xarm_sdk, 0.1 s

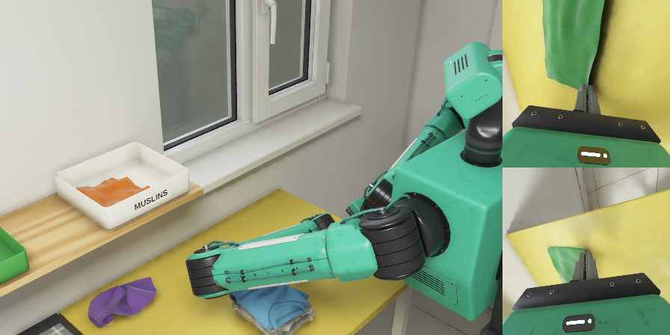R 491 -178 802, 47 1 -88, -88 0 -47, 2. L 489 69 801, 47 0 -88, -88 1 -47, 2. Base. Camera -458 1077 1907, 65 -58 -49, -67 -75 0
right.set_servo_cartesian([491.3, -177.6, 801.8, -151.9, 0.3, -89.8])
right.set_gripper_position(17)
left.set_servo_cartesian([489.0, 69.3, 801.1, -151.7, 0.5, -90.3])
left.set_gripper_position(14)
base.move(0.0, 0.0, 0.0)

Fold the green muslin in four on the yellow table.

right.set_servo_cartesian([491.0, -177.2, 801.9, -151.9, 0.3, -89.8])
right.set_gripper_position(326)
left.set_servo_cartesian([488.7, 69.8, 801.3, -151.6, 0.5, -90.3])
left.set_gripper_position(323)
base.move(-0.1, 0.1, 0.0)
